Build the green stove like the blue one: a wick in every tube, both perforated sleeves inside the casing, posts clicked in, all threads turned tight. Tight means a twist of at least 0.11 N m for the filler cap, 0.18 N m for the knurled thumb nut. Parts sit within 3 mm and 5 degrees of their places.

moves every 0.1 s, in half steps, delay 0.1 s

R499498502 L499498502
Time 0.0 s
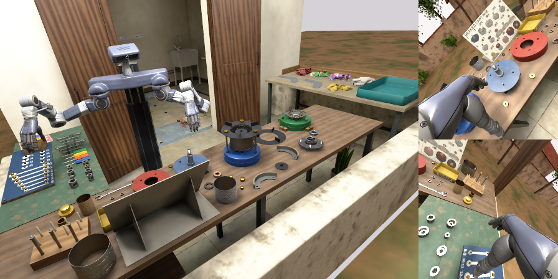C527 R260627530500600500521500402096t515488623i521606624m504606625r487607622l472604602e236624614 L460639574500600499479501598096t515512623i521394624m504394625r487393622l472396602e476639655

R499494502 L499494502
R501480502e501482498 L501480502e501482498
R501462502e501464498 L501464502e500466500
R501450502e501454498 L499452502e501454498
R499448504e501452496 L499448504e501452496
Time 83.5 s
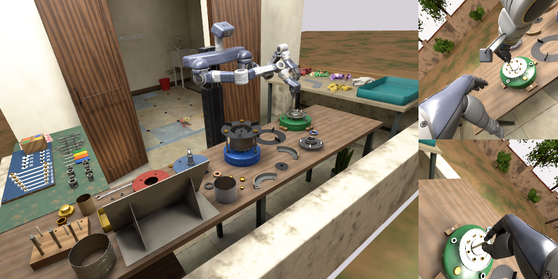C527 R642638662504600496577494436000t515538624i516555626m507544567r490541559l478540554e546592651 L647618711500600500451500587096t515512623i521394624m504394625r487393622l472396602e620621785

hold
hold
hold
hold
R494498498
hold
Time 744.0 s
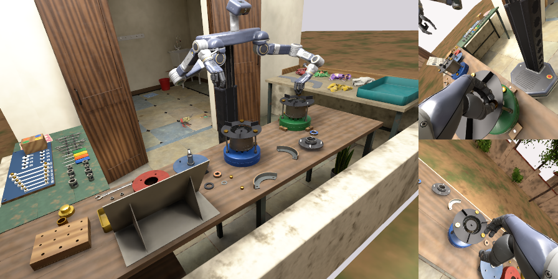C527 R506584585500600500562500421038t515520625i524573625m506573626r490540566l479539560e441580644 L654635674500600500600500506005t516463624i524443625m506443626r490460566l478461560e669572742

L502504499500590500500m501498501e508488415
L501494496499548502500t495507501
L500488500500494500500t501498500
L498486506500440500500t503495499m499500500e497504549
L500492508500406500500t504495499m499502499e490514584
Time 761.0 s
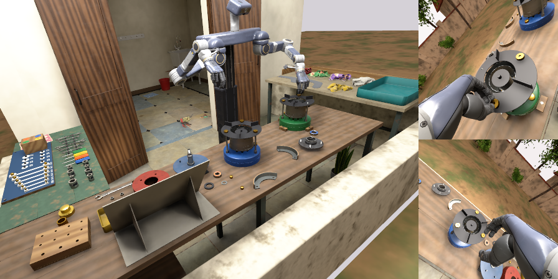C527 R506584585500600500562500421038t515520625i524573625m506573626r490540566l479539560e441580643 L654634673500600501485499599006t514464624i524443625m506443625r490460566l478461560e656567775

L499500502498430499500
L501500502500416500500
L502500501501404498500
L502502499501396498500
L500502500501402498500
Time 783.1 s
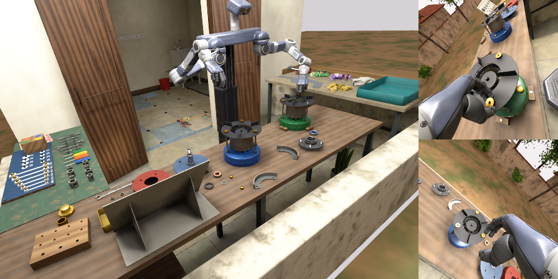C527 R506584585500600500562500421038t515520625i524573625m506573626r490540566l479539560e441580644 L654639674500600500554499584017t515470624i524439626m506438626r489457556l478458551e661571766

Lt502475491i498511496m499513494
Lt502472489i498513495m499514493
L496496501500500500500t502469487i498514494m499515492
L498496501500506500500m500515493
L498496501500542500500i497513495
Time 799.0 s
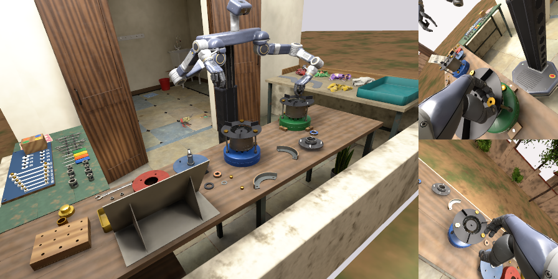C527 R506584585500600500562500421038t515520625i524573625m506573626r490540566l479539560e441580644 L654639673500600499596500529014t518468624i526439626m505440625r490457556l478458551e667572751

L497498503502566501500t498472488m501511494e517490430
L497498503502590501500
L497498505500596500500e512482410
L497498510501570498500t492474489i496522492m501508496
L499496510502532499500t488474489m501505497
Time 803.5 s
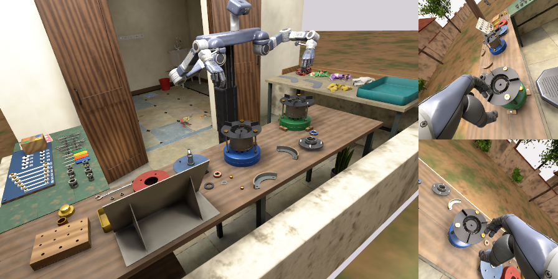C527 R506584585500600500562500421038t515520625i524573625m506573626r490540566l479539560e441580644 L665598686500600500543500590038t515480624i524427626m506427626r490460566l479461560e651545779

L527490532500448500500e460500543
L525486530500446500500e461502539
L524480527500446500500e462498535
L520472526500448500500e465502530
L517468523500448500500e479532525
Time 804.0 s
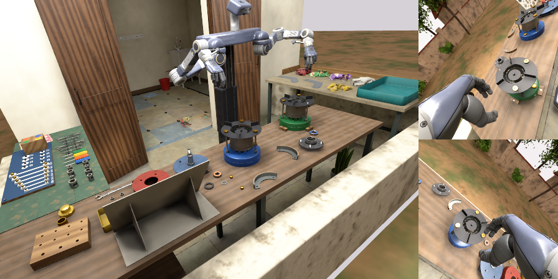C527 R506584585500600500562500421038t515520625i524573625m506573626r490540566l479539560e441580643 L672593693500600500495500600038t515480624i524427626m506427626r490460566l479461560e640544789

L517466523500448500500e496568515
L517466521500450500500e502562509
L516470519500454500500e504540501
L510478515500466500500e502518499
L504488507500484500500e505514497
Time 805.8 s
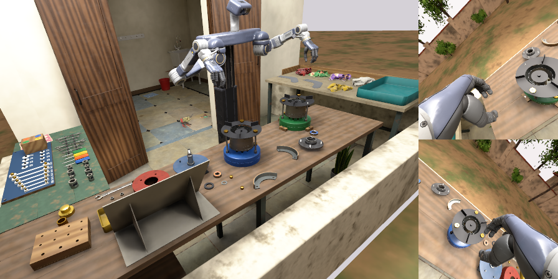C527 R504583583499600499562500421038t515520625i524573625m506573626r490540566l479539560e439580639 L675585695500600499452501588038t515480624i524427626m506427626r490460566l479461560e638558786

B526457500
B530451499
B531449499
B530450500
B526456500
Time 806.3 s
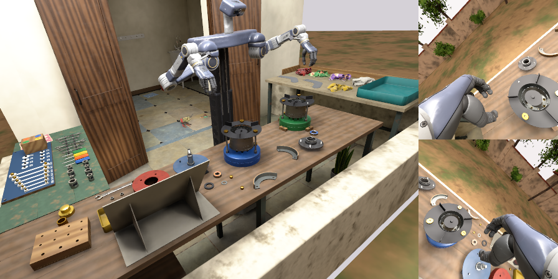C527 R490585552500600500562500421038t515520625i524573625m506573626r490540566l479539560e426580611 L661585665500600500453500588038t515480624i524427626m506427626r490460566l479461560e625558759

B522465500
B515475500
B508487500
hold
hold
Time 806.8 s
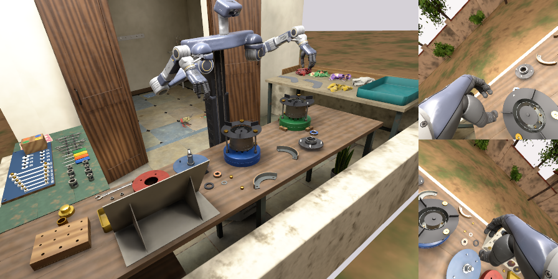C527 R484585540500600500562500421038t515520625i524573625m506573626r490540566l479539560e420580599 L655585652500600500452500588038t515480624i524427626m506427626r490460566l479461560e619559747

hold
hold
hold
hold
hold
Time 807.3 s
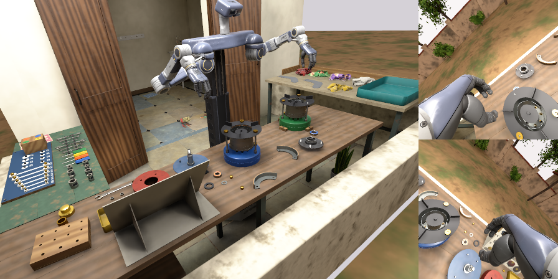C527 R485584541500600500562500421038t515520625i524573625m506573626r490540566l479539560e420580599 L655585653500600500453500588038t515480624i524427626m506427626r490460566l479461560e619558746

hold
hold
R494522490500510500500t500499499i500501500m500501499
R484550473500520500500
R477572461500526500500t500499500e515556512
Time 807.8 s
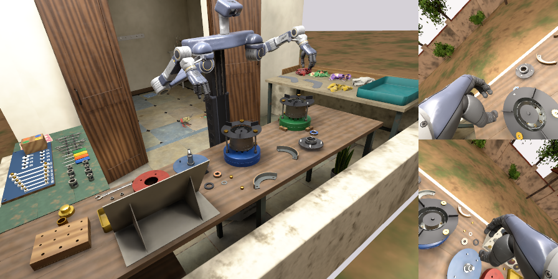C527 R483589538500600500556500417039t515520624i524574625m506574625r490540566l479539560e421584600 L656585654500600500452500588038t515480624i524427626m506427626r490460566l479461560e619558746

R473584455500530500500e526572511
R470584449498534499500
R468576442498536501500
R460556431499538502500
R455538420500538500500
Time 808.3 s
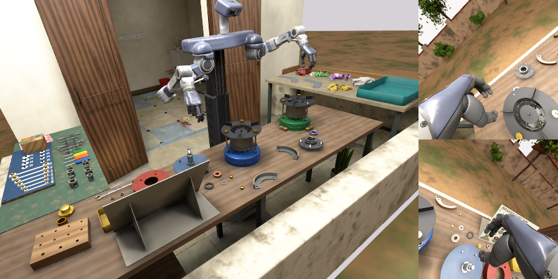C527 R475610522500600501527501404040t515519624i524574625m506574625r490540566l479539560e427597601 L655585653500600500452500588038t515480624i524427626m506427626r490460566l479461560e619558746

R455532413498538499500e513492466
R456536418498540501500e513492466
R463556436498540501500e521512477
R474580456498538501500e525530490
R482596468498536501500e530538498
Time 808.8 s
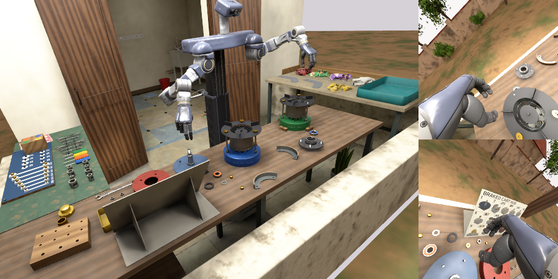C527 R465625503500600501491501400040t515519624i524574625m506574625r490540566l479539560e432599595 L655585653500600500452500588038t515480624i524427626m506427626r490460566l479461560e619558747

R486600476498536499500e532540498
R487602478498536499500e534538497
R487602478498534501500e537536493
R487600478499534502500e539530488
R487600478500534500500e540524482
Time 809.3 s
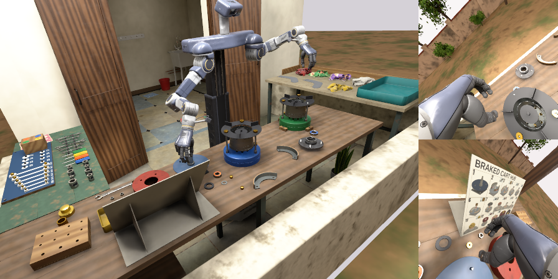C527 R461652496500600501459500409040t515519624i524574625m506574625r490540566l479539560e441609593 L655585653500600500452500588038t515480624i524427626m506427626r490460566l479461560e619558747

R487600478498534499500e541520478
R487596480498532499500e542514474
R490578483498528501500e539508471
R493558488499522502500
R495532495500512500500
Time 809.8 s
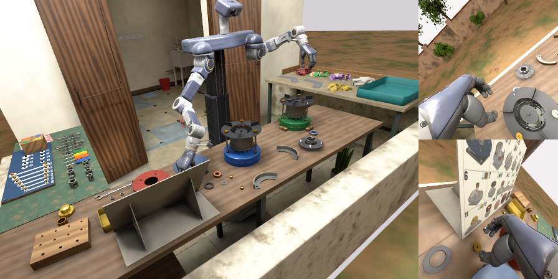C527 R459676491499600501436500423040t515519624i524574625m506574625r490540566l479539560e451612586 L655585653500600500452500588038t515480624i524427626m506427626r490460566l479461560e619558747

hold
R498500501
hold
hold
hold
hold
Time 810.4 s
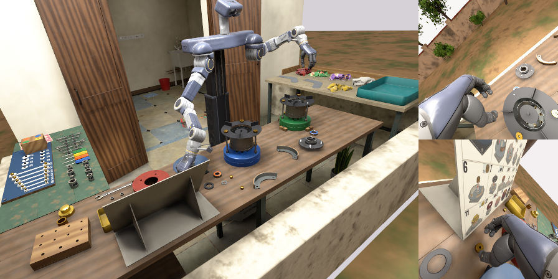C527 R458677491500600500435500424040t515519624i524574625m506574625r490540566l479539560e452612586 L655585653500600500452500588038t515480624i524427626m506427626r490460566l479461560e619558747

hold
R499496502
hold
R499498502
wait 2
R498514508
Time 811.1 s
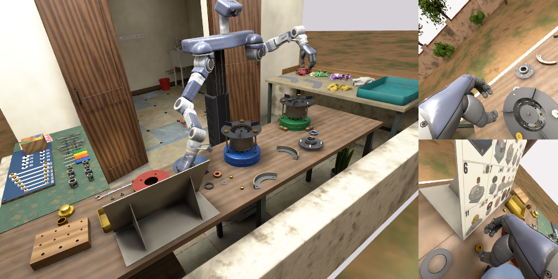C527 R458677491500600500435500424040t515519624i524574625m506574625r490540566l479539560e452612586 L655585653500600500452500588038t515480624i524427626m506427626r490460566l479461560e619558747

R497528512
R495532511
R496530507
R498530506
R499526502
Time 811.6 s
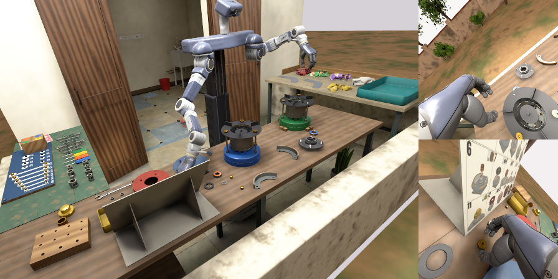C527 R458684493500600500435500424040t515519624i524574625m506574625r490540566l479539560e454614587 L655585653500600500452500588038t515480624i524427626m506427626r490460566l479461560e619558747

R500514500
R499504502
hold
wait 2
Rt500505500i500496500m500496500
hold
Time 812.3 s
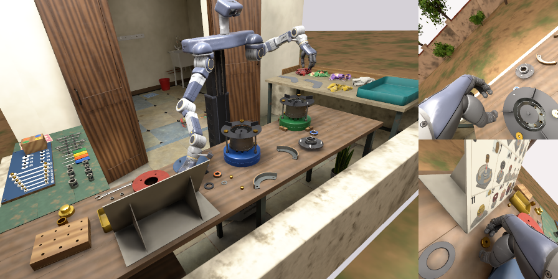C527 R458687493500600500435500424040t515520624i524574625m506574625r490540566l479539560e455614587 L655585654500600500452500588038t515480624i524427626m506427626r490460566l479461560e619558747

Ri500496500m500496500
Rt501505500i500496500m500496500
Rt501505500i500496500m500496500
Rt501506499i500496500m500496500
Rt500506499i500496500m500496500
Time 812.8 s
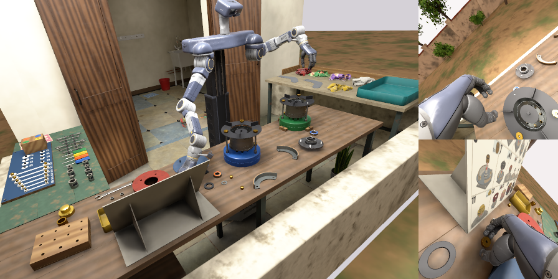C527 R458687493500600500435500424029t515523625i524567625m506567625r490540566l479539560e455614587 L656585654500600500452500588038t515480624i524427626m506427626r490460566l479461560e619558747

Rt500506500i500496500m500496500
Ri500495500m500496500
Rt500504500i500495500m500496500
Rt501500500i499500500m500496500
Rt501505498i499498499m500499499
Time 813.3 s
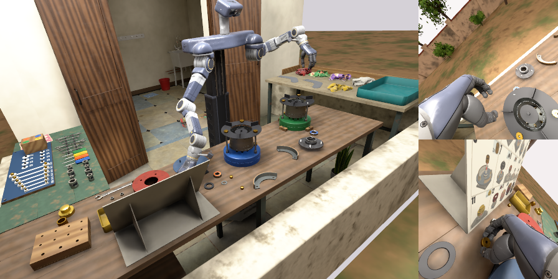C527 R458687493500600500435500424020t515528625i524562626m506562625r490540566l479539560e455614587 L656585654500600500452500588038t515480624i524427626m506427626r490460566l479461560e619558747

Rt501511497i499496498m500498498r500500498l500501498
Rt501516496i499493498m500496498r500500497l501500497
Rm500495498l501500497
Rr500500497l501500497
Ri499493498m500494498r500500497
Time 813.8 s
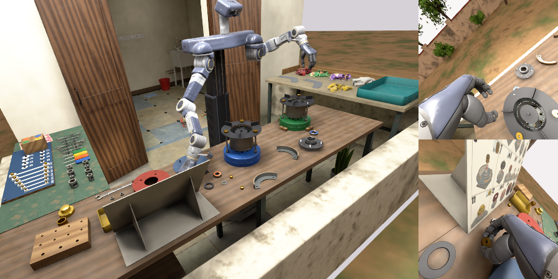C527 R458687493500600500435500424017t515530624i523562625m506562625r491540563l479539557e455614587 L656585654500600500452500588038t515480624i524427626m506427626r490460566l479461560e619558747

Rl500500498
Rr499500497l500500498
R498494501
R498482501r500501497l500501498
R498468501
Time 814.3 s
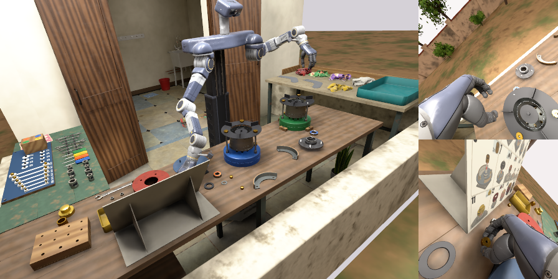C527 R458686493500600500435500424017t515530624i524562625m506562625r490540559l479539553e454615587 L655585653500600500452500588038t515480624i524427626m506427626r490460566l479461560e619558747

R498462501e485492502
R499450502r499501499l500501499e481488501
R499432502
R499418502
R498406501r500501499l500501499
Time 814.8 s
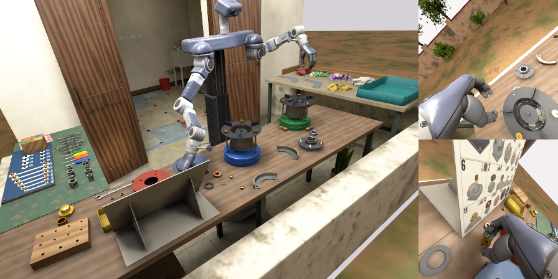C527 R458672493500600500435500424017t515530624i524562625m506562625r490542557l478541551e449612588 L655585653500600500452500588038t515480624i524427626m506427626r490460566l479461560e619558747

R499400502e477474492
R499400502e477470486
R500400500e480468482
R498400501e484466481
R499400502e487464480
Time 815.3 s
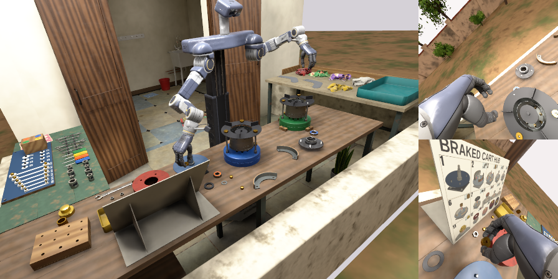C527 R458646493500600500435500424017t515530624i524562625m506562625r490542556l478542551e444604585 L655585653500600500452500588038t515480624i524427626m506427626r490460566l479461560e619558747

R499404502e487462478
R500416500e490464477
R500432500e494470482
R499456502e497480489
R498480501
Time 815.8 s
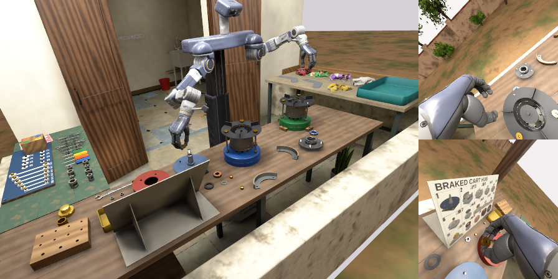C527 R458623493500600500435500424017t515530624i524562625m506562625r490542556l478542551e441596580 L655585653500600500452500588038t515480624i524427626m506427626r490460566l479461560e619558747

hold
R499498502
hold
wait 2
B500502500
B500508500
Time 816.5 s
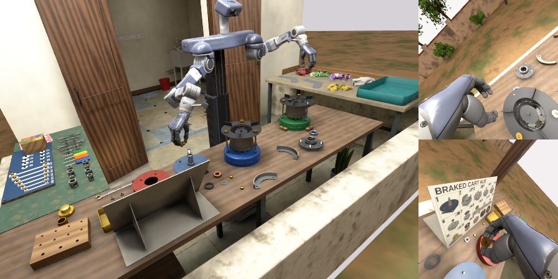C527 R458622493500600500435500424017t515530624i524562625m506562625r490542556l478542551e441596580 L655585653500600500452500588038t515480624i524427626m506427626r490460566l479461560e619558747

B500517500
L505502505 B499527501
B499535502
B499543502
B499550502
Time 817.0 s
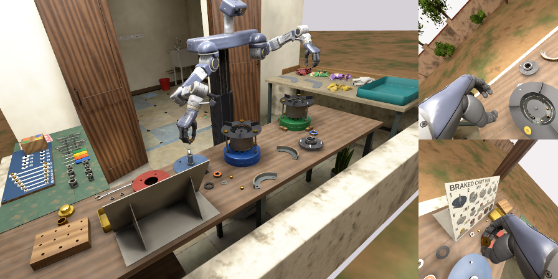C527 R471622501500600500436500424017t515530624i524562625m506562625r490542556l478542551e454596589 L668585663500600500452500588038t515480624i524427626m506427626r490460566l479461560e632558756

B499555502
B499559502
B499563502
B499566502
B499567502
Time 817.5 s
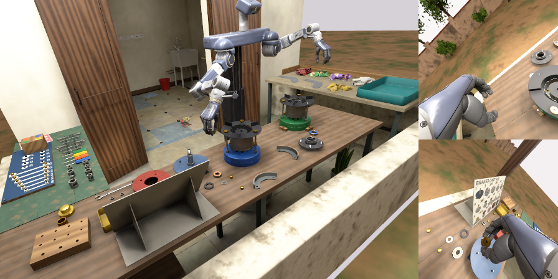C527 R500623519500600500436500423017t515530624i524562625m506562625r490542556l478542551e482596607 L695585682500600500451500587038t515480624i524427626m506427626r490460566l479461560e658558775

B499567502
B498565502
B498562502
B499558502
B499554502
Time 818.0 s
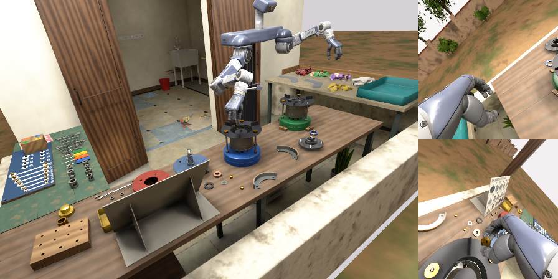C527 R530622540500600500437500423017t515530624i524562625m506562625r490542556l478542551e511596626 L724585704500600500451500587038t515480624i524427626m506427626r490460566l479461560e686558796

B499548502
B499541502
B500533501
Rt500512497m500493497r500501500 B500524501
B500515500
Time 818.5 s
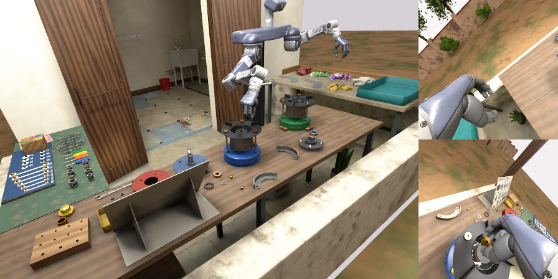C527 R548622552499600500437500422017t514530624i524562625m506562625r490543556l478542551e529596638 L742585717500600499450500587038t515480624i524427626m506427626r490460566l479461560e703558809

B499507500
hold
hold
hold
hold
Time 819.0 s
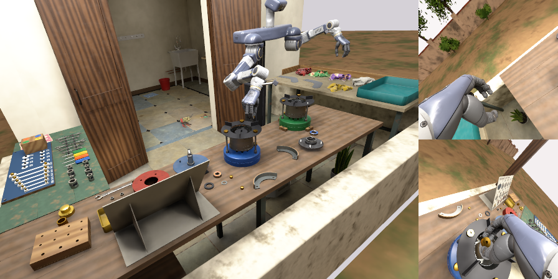C527 R548623552500600500437500422017t514529624i524561625m506562625r490543556l478542551e530596639 L742585718500600500450500587038t515480624i524427626m506427626r490460566l479461560e704558810

Rt502513496m500494497
hold
hold
hold
R520496518500486500500
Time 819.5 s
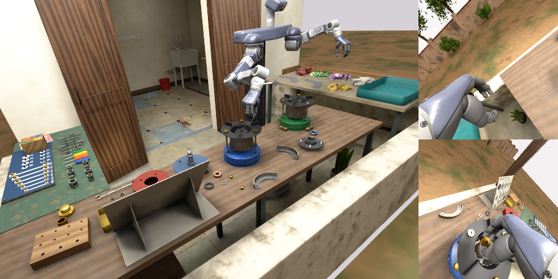C527 R549622552500600500437500422017t514529624i524561625m506562624r490543556l478542551e530596639 L742585718500600500450500587038t515480624i524427626m506427626r490460566l479461560e704558810

R546492537500472500500
R567490553500460500500
R579488560500452500500e489516526
R582486563501450498500e488512524
R582486565501450498500e493512519
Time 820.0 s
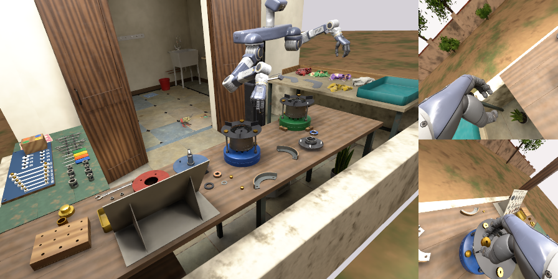C527 R567620566500600500470500405017t514529624i524561625m506562624r490543556l478542551e527600646 L742585718500600500450500587038t515480624i524427626m506427626r490460566l479461560e704558810

R582490563500450500500e498512514
R582492563502450501500e500510508
R582492563502448499500e503508505
R582494563501448498500e503508503
R582496563501450498500e507506498
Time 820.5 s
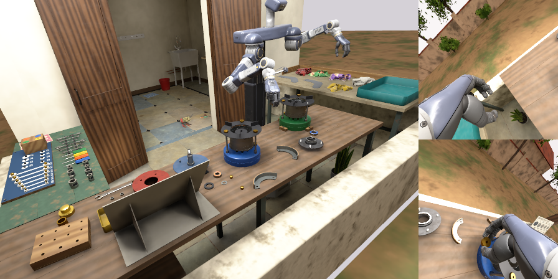C527 R590618583499600500517500402017t514529624i524561625m506562624r490543556l478542551e528603648 L743585718500600500450500587038t515480624i524427626m506427626r490460566l479461560e704558810

R582498565501450498500e510504492
R582498563500450500500
R582500563500450500500
R582502563502450499500
R582502563502450499500e523496475
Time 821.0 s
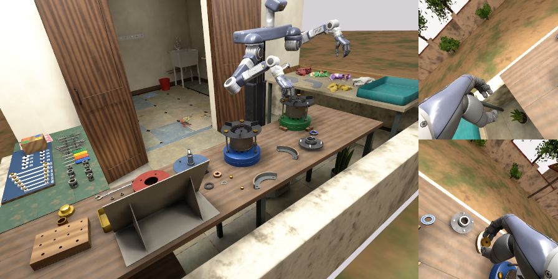C527 R613618600499600500560500420017t514529624i524561625m506562624r490543556l478542551e532604644 L743585718500600500450500587038t515480624i524427626m506427626r490460566l479461560e704558810

R582506563501448498500e526494474
R581512563501448498500e532498473
R579518562501450498500e536504474
R579522562500450500500e542504474
R579528562500450500500e547502473
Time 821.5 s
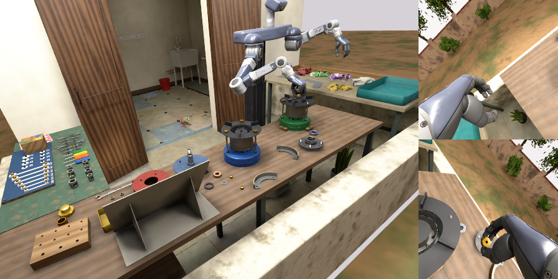C527 R635622617499600500591501458017t514529624i524561625m506562624r490543556l478542551e542604637 L743585718500600500450500587038t515480624i524427626m506427626r490460566l479461560e704558810

R577530560501450498500e548502476
R575532559501450498500e554502475
R572530556501452498500e558500476
R560526547501460498500
R545518535501472498500
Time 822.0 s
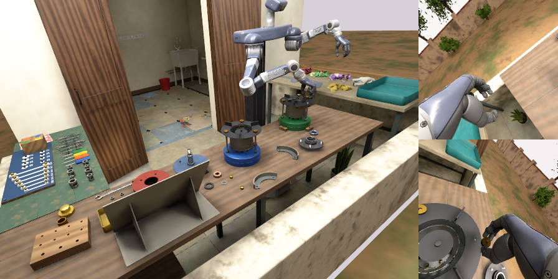C527 R655630632499600500600501501017t514529624i524561625m506562624r490543556l478542551e556604630 L743585718500600500450500587038t515480624i524427626m506427626r490460566l479461560e704558810

R523510521501484498500
hold
hold
hold
hold
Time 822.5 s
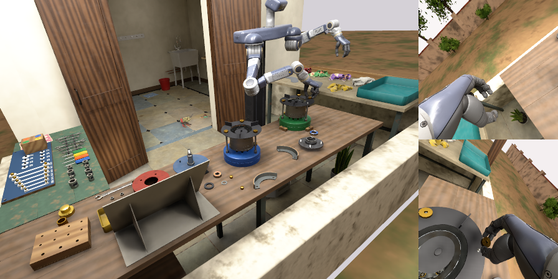C527 R659632635500600500600500508017t514529624i524561625m506562624r490543556l478542551e559604629 L743585718500600500450500587038t515480624i524427626m506427626r490460566l479461560e704558810

hold
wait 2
R490508497
R485516496502500501500
R483520495
R485520496501500502500
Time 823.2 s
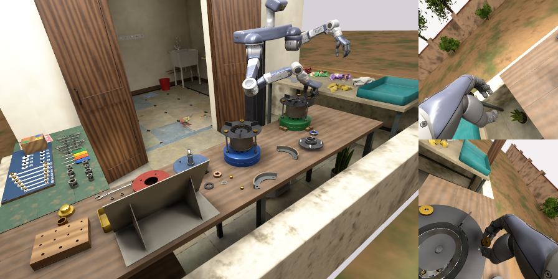C527 R657634634500600501600500508017t514529624i524561625m506562624r490543556l478542551e557606631 L743585718500600500450500587038t515480624i524427626m506427626r490460566l479461560e704558810

R490514497
R496510499
R500506500
R500504500t503513497m499495498
R498506499
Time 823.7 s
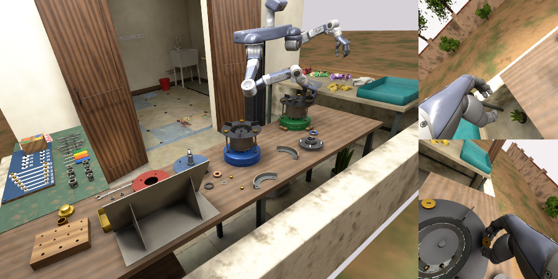C527 R656637633499600502600501508017t514529624i524561625m506561624r490543556l478542551e556607632 L743585718500600500450500587038t515480624i524427626m506427626r490460566l479461560e704558810

hold
R498506501
hold
hold
hold
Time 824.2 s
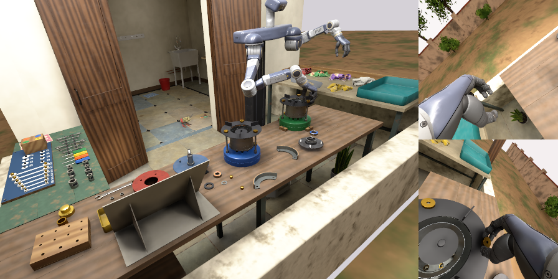C527 R656637633499600502600501508017t515529624i524561625m505561624r490543556l478542551e556607633 L743585718500600500450500587038t515480624i524427626m506427626r490460566l479461560e704558810

hold
hold
Rt501513497i499493498
hold
hold
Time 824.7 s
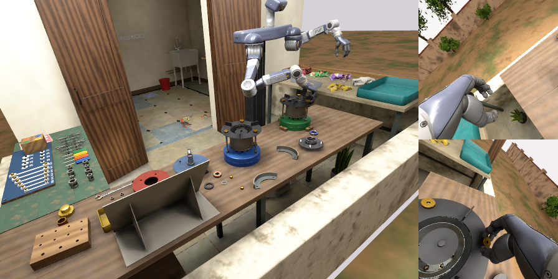C527 R656637633499600502600501508017t515529624i524561625m505561624r490543556l478542551e556607632 L743585718500600500450500587038t515480624i524427626m506427626r490460566l479461560e704558810

R499494502
R500484500
R505478497
R511478497
R514480495
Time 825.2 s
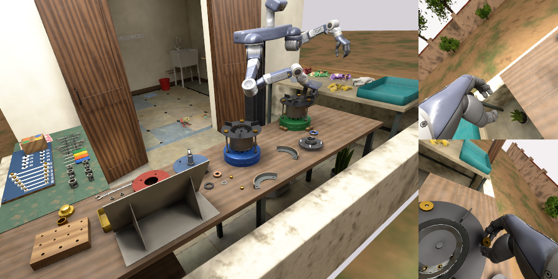C527 R657634632499600502600501508017t515530624i524561625m505562624r490543556l478542551e558605630 L743585718500600500450500587038t515480624i524427626m506427626r490460566l479461560e704558810

R512482495e515482483
R507488498
R502494499
hold
hold
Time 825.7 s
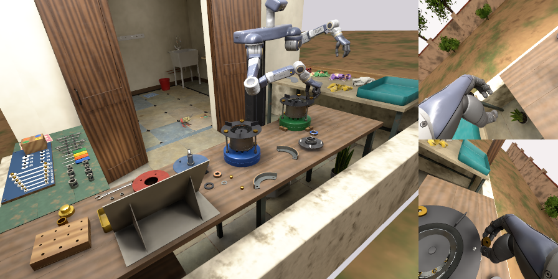C527 R660631631499600502600501508017t515530624i524561625m505562624r490543556l478542551e560602628 L743585718500600500450500587038t515480624i524427626m506427626r490460566l479461560e704558810

hold
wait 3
R490508508499500498500
R480516511
R476520512497500497500
R478520513t500513496m501496499
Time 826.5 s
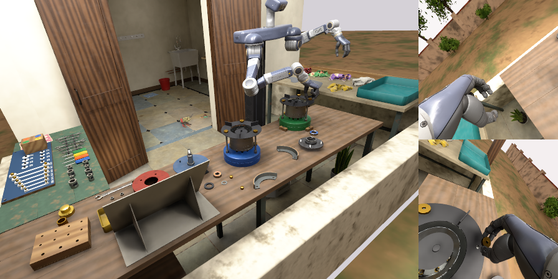C527 R657634633500600500600500508017t515530624i524561625m505562624r490543556l478542551e556605631 L743585718500600500450500587038t515480624i524427626m506427626r490460566l479461560e704558810

R488516507498500499500
R495510503
R500506500m500494498
R500504500
R498504499
